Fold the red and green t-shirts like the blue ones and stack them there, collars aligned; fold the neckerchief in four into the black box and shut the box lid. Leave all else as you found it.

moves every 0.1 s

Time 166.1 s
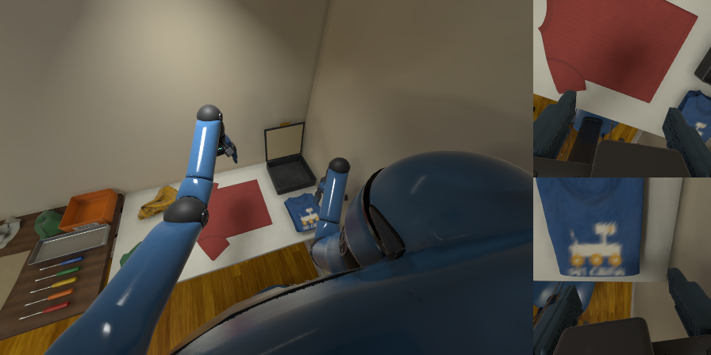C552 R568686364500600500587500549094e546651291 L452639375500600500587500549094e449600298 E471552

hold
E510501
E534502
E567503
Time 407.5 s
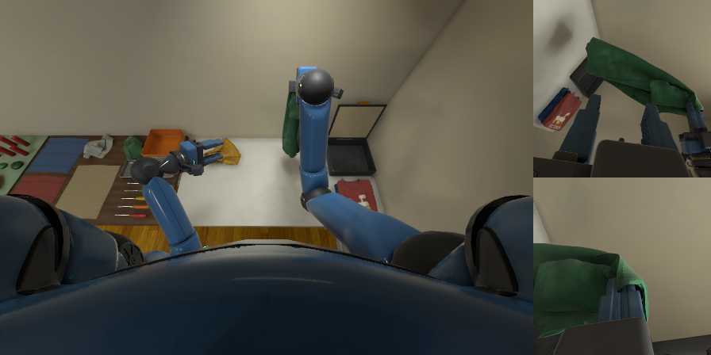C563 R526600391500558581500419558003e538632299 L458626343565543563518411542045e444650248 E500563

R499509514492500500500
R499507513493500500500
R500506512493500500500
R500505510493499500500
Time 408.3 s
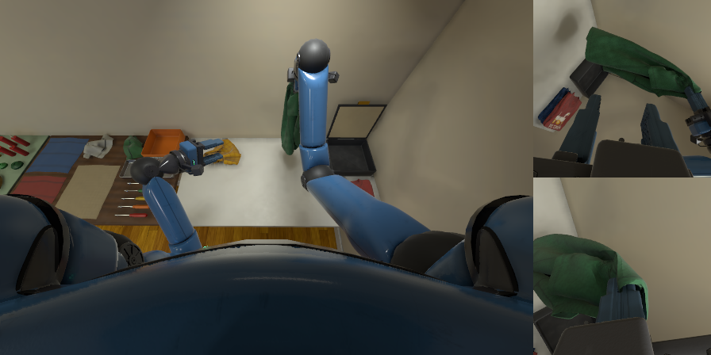C563 R525606401499577564500436577003e538621311 L458626343565543563518411542045e444650248 E500563

R500505509489500500500
R500505509489500500500
R500505509490500500500
R500504508490500500500
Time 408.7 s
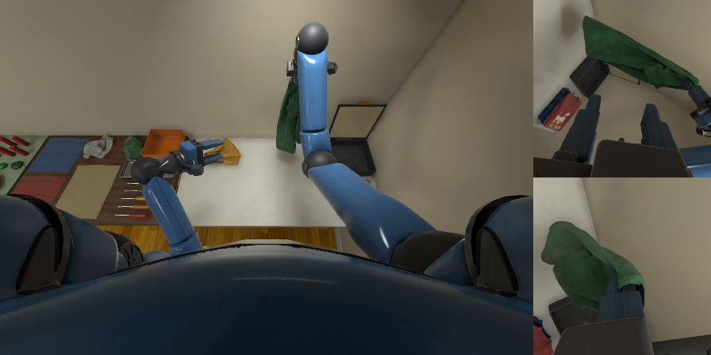C563 R525609406500587550500450587003e537613318 L458626343565543563518411542045e444650248 E500563

R500504507489500500500
R500503508490500500500
R500503507491500500500
R500503506491500500500
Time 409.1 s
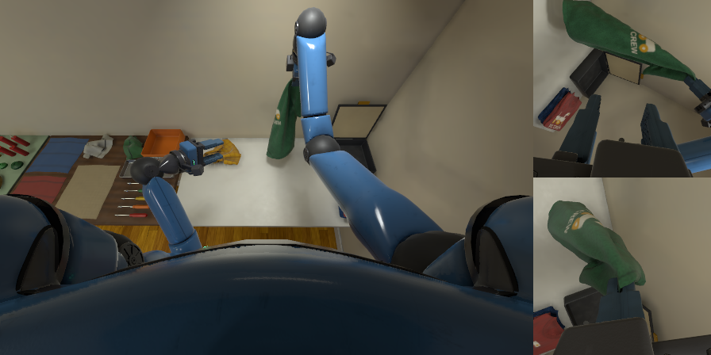C563 R525611409500593536500464593003e537604324 L458626343565543563518411542045e444650248 E500563

R500503506492500500500
R500502505493500500500
R500502503495500500500
R500501502496500500500
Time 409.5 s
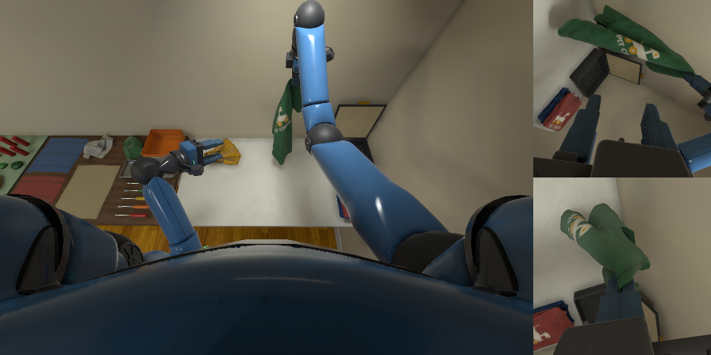C563 R525612411500596526500474596003e538597328 L458626343565543563518411542045e444650248 E500563

R500500502497500500500
R500499501498500500500
hold
hold
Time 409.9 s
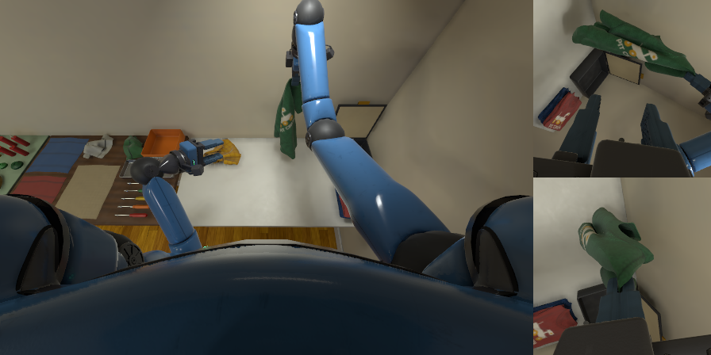C563 R525612411500597524500476597003e538594329 L458626343565543563518411542045e444650248 E500563

hold
hold
R500500500
hold
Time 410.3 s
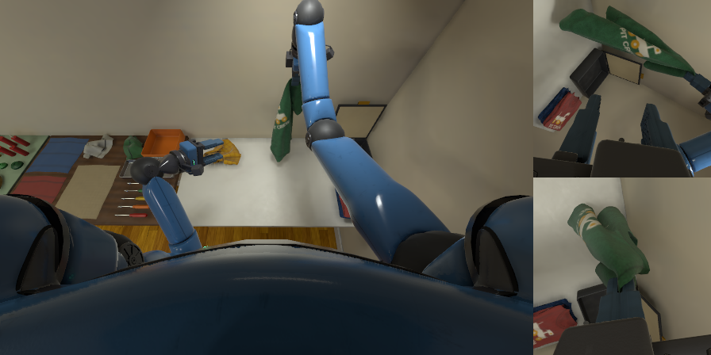C563 R525612412500597524500476597003e538594329 L458626343565543563518411542045e444650248 E500563

hold
hold
hold
hold
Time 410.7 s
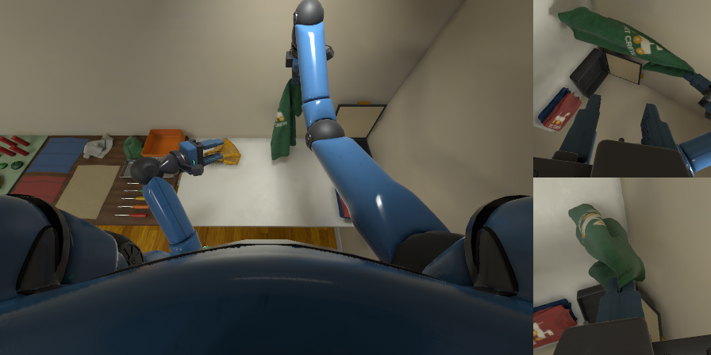C563 R525612412500597524500476597003e538594329 L458626343565543563518411542045e444650248 E500563

hold
hold
hold
hold
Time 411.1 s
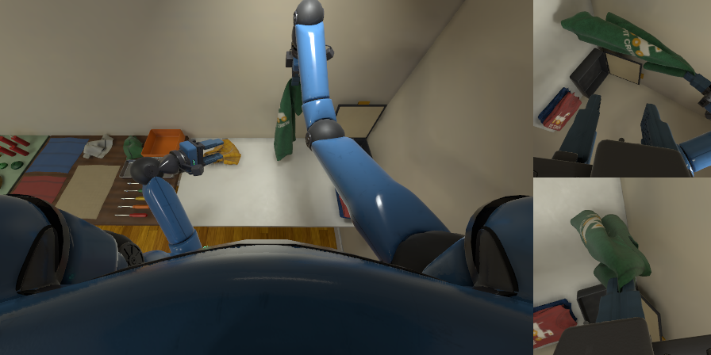C563 R525612412500597524500476597003e538594329 L458626343565543563518411542045e444650248 E500563

hold
hold
hold
hold
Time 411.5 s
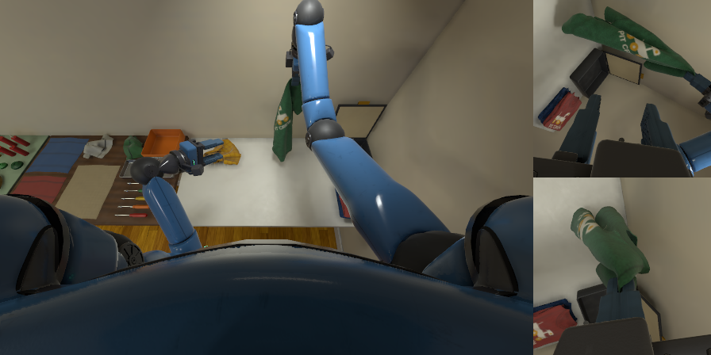C563 R525612412500597524500476597003e538594329 L458626343565543563518411542045e444650248 E500563

hold
hold
hold
hold
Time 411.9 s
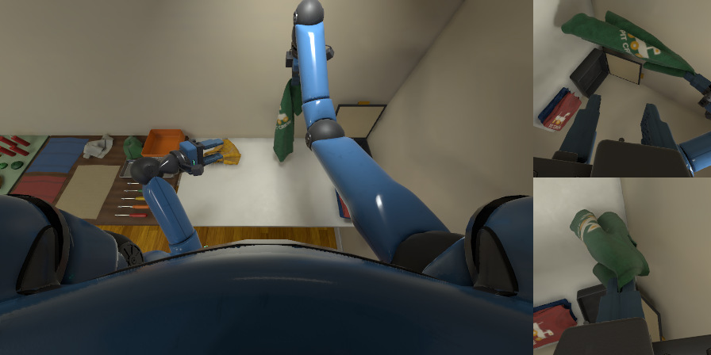C563 R525612412500597524500476597003e538594329 L458626343565543563518411542045e444650248 E500563

hold
hold
hold
hold
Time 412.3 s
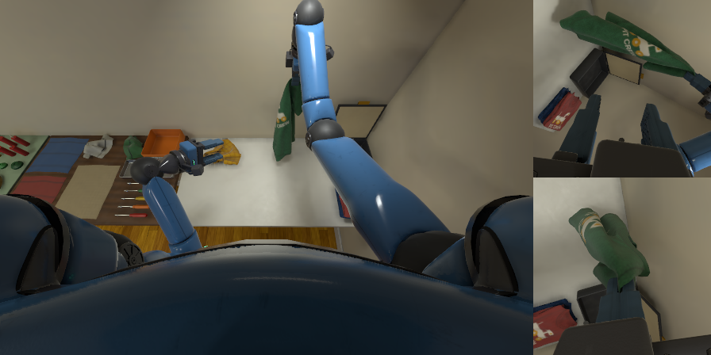C563 R525612412500597524500476597003e538594329 L458626343565543563518411542045e444650248 E500563

hold
hold
hold
hold
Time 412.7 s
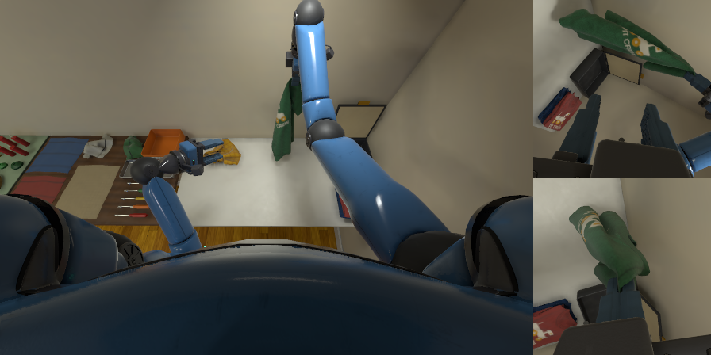C563 R525612412500597524500476597003e538594329 L458626343565543563518411542045e444650248 E500563

hold
hold
hold
hold
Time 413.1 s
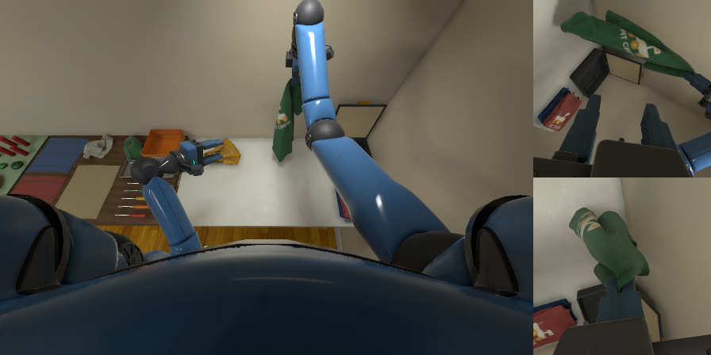C563 R525612412500597524500476597003e538594329 L458626343565543563518411542045e444650248 E500563

hold
hold
hold
hold
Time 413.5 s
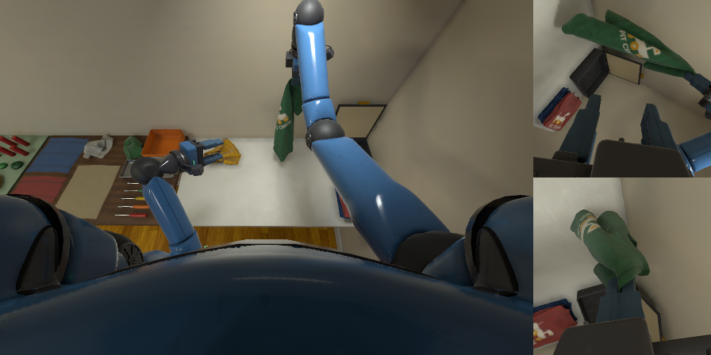C563 R525612412500597524500476597003e538594329 L458626343565543563518411542045e444650248 E500563

hold
hold
hold
hold
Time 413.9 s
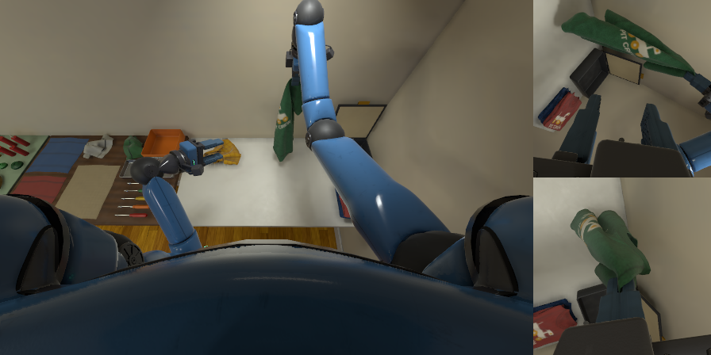C563 R525612412500597524500476597003e538594329 L458626343565543563518411542045e444650248 E500563

hold
hold
hold
hold
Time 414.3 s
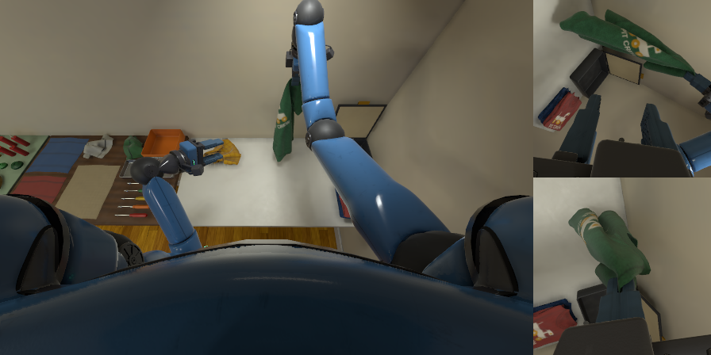C563 R525612412500597524500476597003e538594329 L458626343565543563518411542045e444650248 E500563

hold
hold
hold
hold
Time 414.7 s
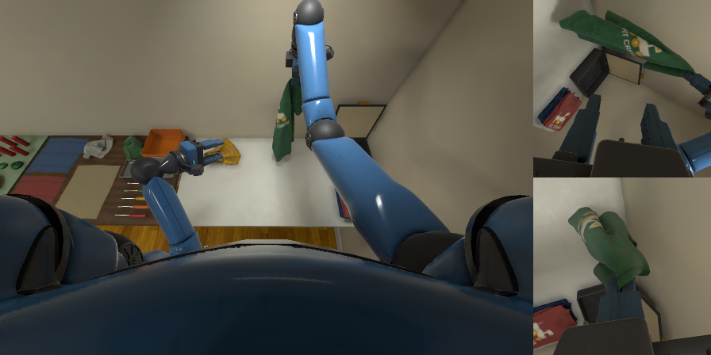C563 R525612412500597524500476597003e538594329 L458626343565543563518411542045e444650248 E500563

hold
hold
hold
hold
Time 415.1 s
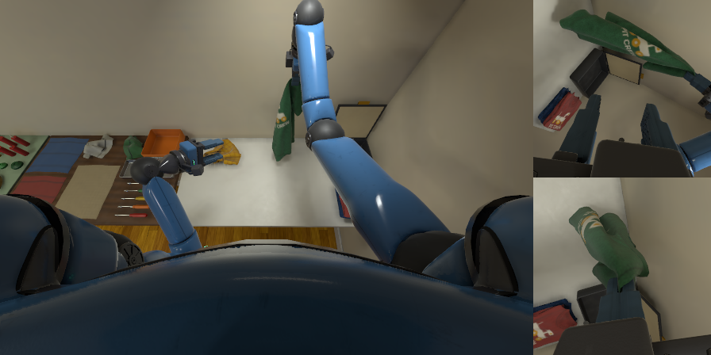C563 R525612412500597524500476597003e538594329 L458626343565543563518411542045e444650248 E500563

hold
R500499499500499500500 L501501501
R500499499500498500500 L501502502
R501500500500496499500 L502504503501501500500
R501500500500494498500 L504507505502502500500
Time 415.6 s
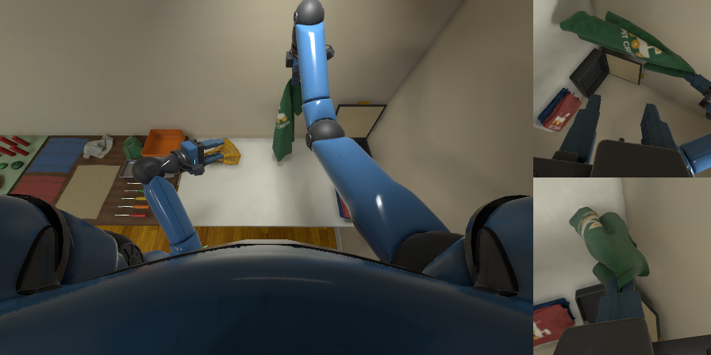C563 R525612412500597524497476597003e538594329 L458627344565542563518411542045e444650248 E500563

R500499499500493498500 L505509507502502500500
R499499499501491498500 L505510509502502500500
R500500499501489497500 L506512511502503499500
R500500499501488497500 L507513512502504499500
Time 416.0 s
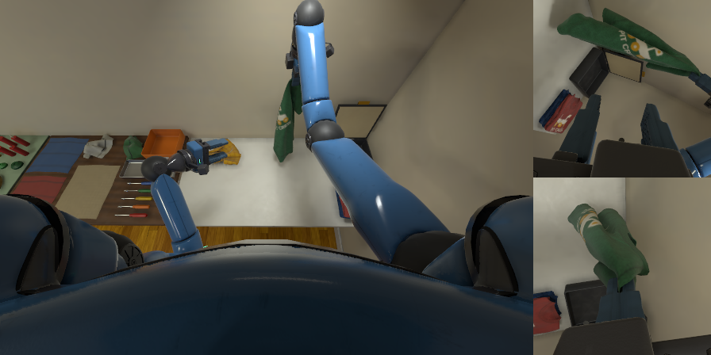C563 R526612411500597525482476595003e538595329 L461632348568540561519409538045e444650248 E500563

R500499499501487497500 L508514513502504500500
R500499500500486496500 L509515513503503500503
R500499500500486495500 L509516514503503499500
R500499499501485496500 L509518515503504499500
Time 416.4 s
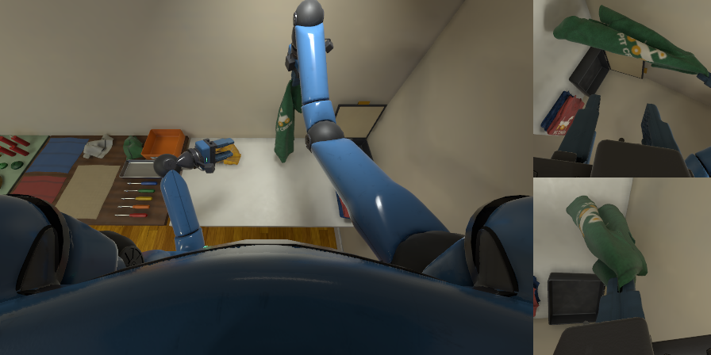C563 R525612411501597525461477589003e537595328 L465639355572537559520408533048e443650250 E500563

R500500498501484496500 L509518515503504499500
R500499499501484495500 L509518515503504500500
R500499499501484495500 L510518516504504500500
R500500499501484496500 L510518516504504499500
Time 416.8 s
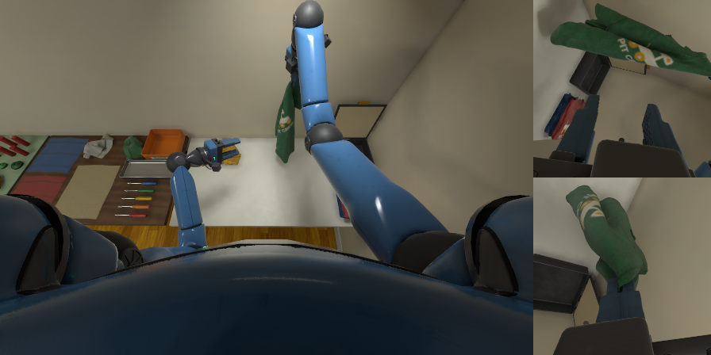C563 R526612411501596527439479576003e537597328 L469647362576533556522406527048e443650254 E500563

R500500499501484496500 L509517516503504499500
R500499499501485496500 L509517515503504500500
R500499499501485496500 L509516514503504500500
R500500499501486496500 L509516514503504500500
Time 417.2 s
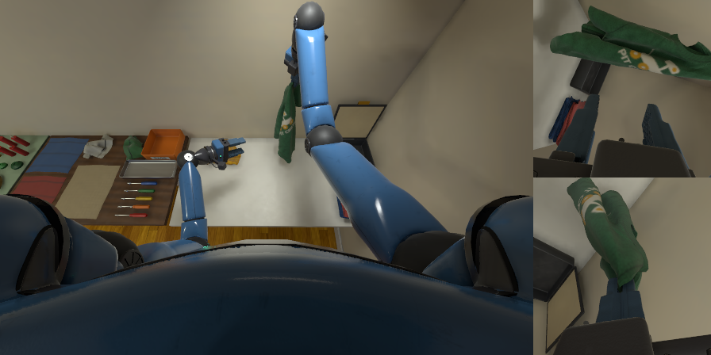C563 R526612411500596529421483559003e537598327 L473655369580530552522405521048e442649260 E500563

R500500499501487496500 L508515513502504500500
R500499499501488497500 L507514512502503500500
R500499500500489497500 L506512511502503499500
R500499499500490497500 L506510509502503499500
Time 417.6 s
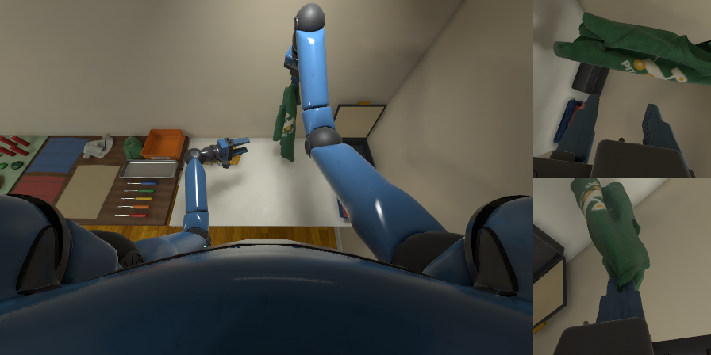C563 R526612411500596530411487543003e538599327 L477661375583527549522404516048e441648267 E500563

R500499499501492498500 L505509507502502500500
R500500499501494498500 L504507506501501500503
R500500499500495499500 L502505504501501500500
R499499499500497499500 L501502502
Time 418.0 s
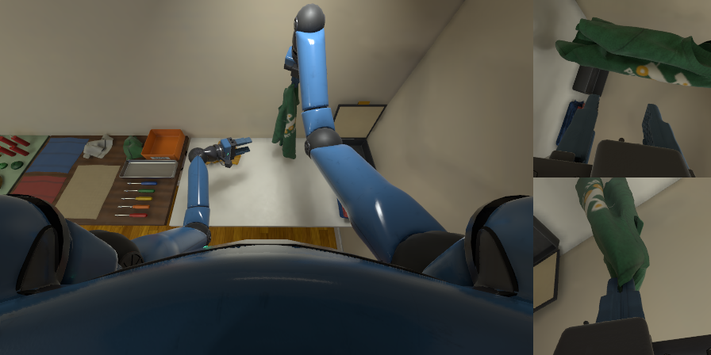C563 R525612410499595530406489533003e538600326 L478665377584526547522403513051e441647271 E500563

R500499500 L500500501
L500500500
hold
hold
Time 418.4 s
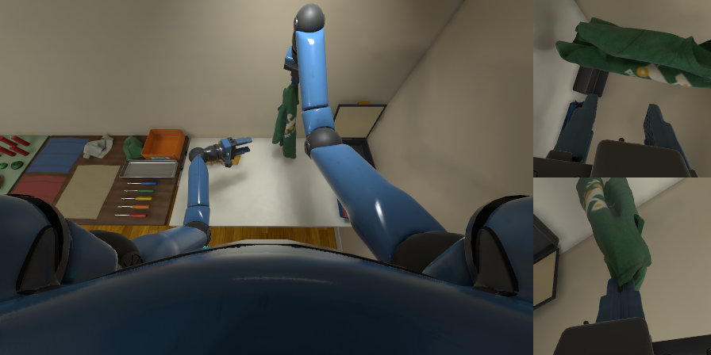C563 R525612410500595530406490532003e538600326 L478665378584526547523403513051e441647271 E500563

hold
hold
hold
hold
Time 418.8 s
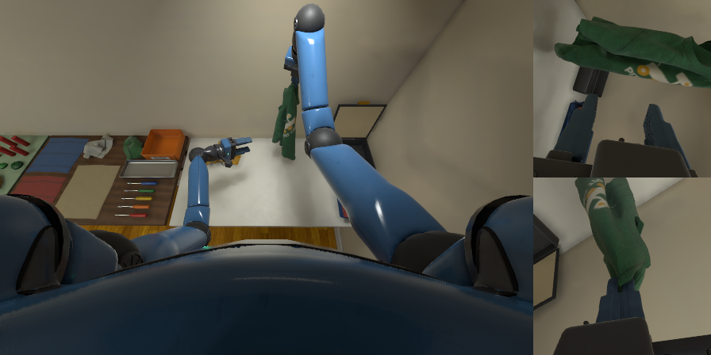C563 R525612410500595530406489533003e538600326 L478665378584526547523403513051e441647271 E500563

hold
hold
hold
hold
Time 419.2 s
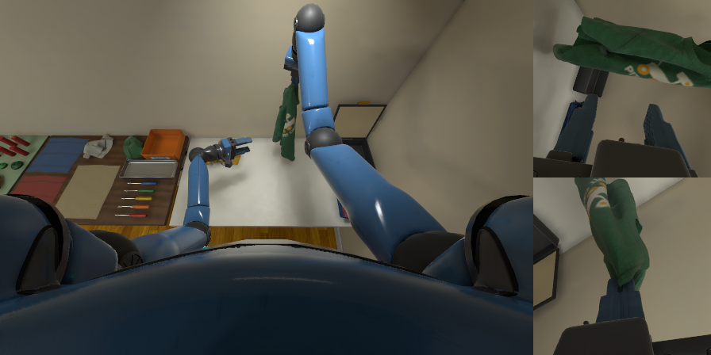C563 R525612410500595530406490533003e538600326 L478665378584526547523403513051e441647271 E500563

hold
hold
hold
hold
hold
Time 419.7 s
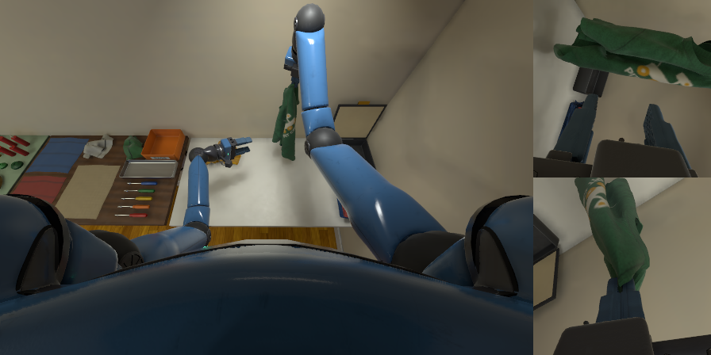C563 R525612410500595530406490533003e538600326 L478665378584526547523403513051e441647271 E500563

hold
hold
hold
hold
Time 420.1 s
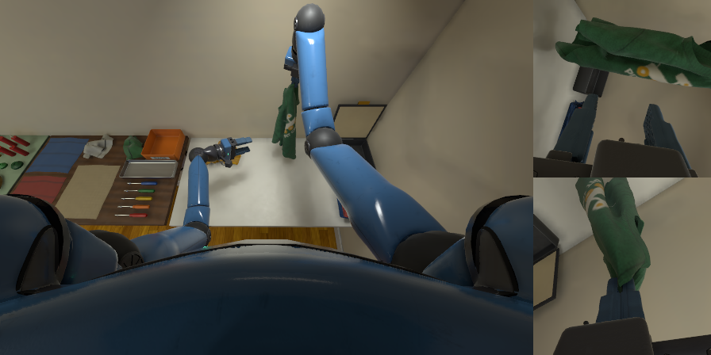C563 R525612410500595530406489533003e538600326 L478665378584526547523403513051e441647271 E500563

hold
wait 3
R500499498 L500500499501501501500
R500499497501499500500 L500500499502501501500
R500500496503499500500 L499500499504502501500
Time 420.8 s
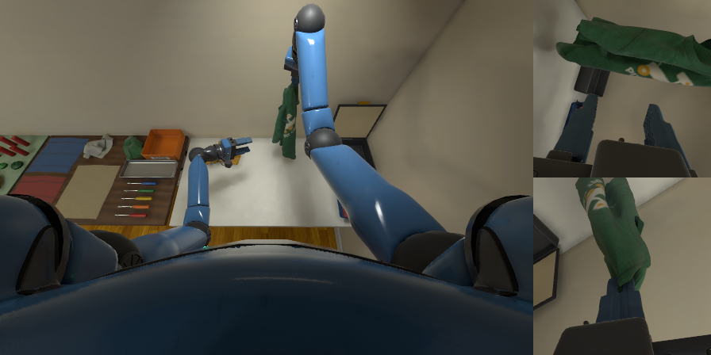C563 R525612410500595531406489532003e538600326 L478665378584526547524403511051e441647271 E500563

R501500495504499500500 L499500498506504502503
R501499494504499500500 L499500498507505502500
R500499493505499499500 L499501497508506503500
R500499491506499499500 L499501497510506503500
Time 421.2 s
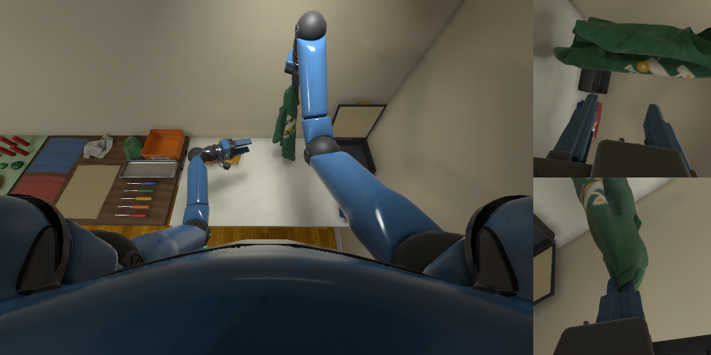C563 R526612407500593538405488530003e538606323 L478666377587524543527404500054e440646273 E500563

R501500490506499499500 L498500497511507503500
R501500490507499499500 L498501496512508504500
R501499489507499499500 L499501496513508504500
R501499488507498499500 L499501496513509504500
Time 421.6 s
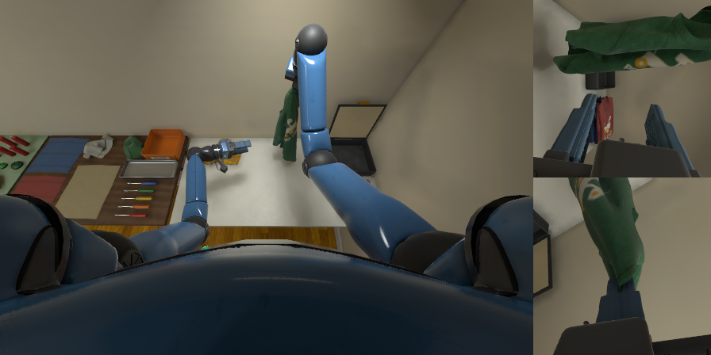C563 R526612403500588547405486527003e538614317 L477666375590522537531407479054e439645275 E500563

R501500488507498499500 L498501497514509504503
R501500489507499500500 L498501497514509504500
R501500489507499500500 L499501496514509504504
R501500488507499499500 L499501497514509503500
